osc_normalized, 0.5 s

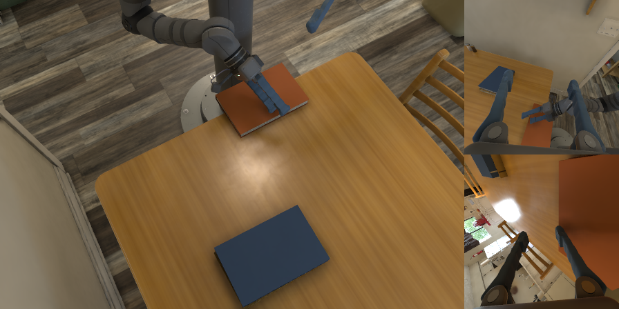R 453 24 825, 62 49 -61, -61 -18 -77, 62. L 429 26 1182, 39 -83 -40, -90 -43 0, 124. Camera 994 -210 1806, -40 7 -91, 24 97 -3

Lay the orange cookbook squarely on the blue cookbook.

[-0.680, -0.208, 0.012, 0.173, -0.330, 0.123, -0.01, 0.000, 0.000, 0.000, 0.000, 0.000, 0.000, -1.00]
